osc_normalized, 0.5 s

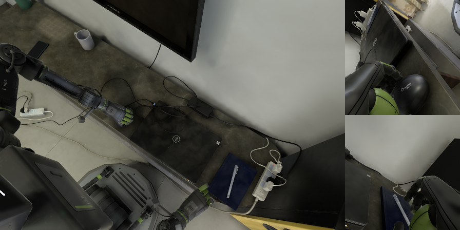R 372 -289 90, 56 -6 -82, 82 -10 57, 24, tips 17 20 106, 16 74 108, 6 43 75, -10 40 66, -22 39 60. L 388 224 20, 33 5 -94, -13 99 1, 58, tips 15 -12 125, 21 -85 125, 4 -84 125, -12 -79 122, -28 -81 109. Camera 257 -230 1029, 28 25 -93, 67 -74 0

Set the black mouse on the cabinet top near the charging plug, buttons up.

[0.000, 0.000, 0.000, 0.000, 0.000, 0.000, 0.48, 0.000, 0.000, 0.000, 0.000, 0.000, 0.000, 0.000, 0.000, 0.000, 0.000, 0.000, 0.000, 0.000, 0.000, 0.000, 0.026, 0.095, 0.001, 0.000, 0.000, 0.000, 0.11, 0.000, 0.000, 0.000, 0.000, 0.000, 0.000, 0.000, 0.000, 0.000, 0.000, 0.000, 0.000, 0.000, 0.000, 0.000]
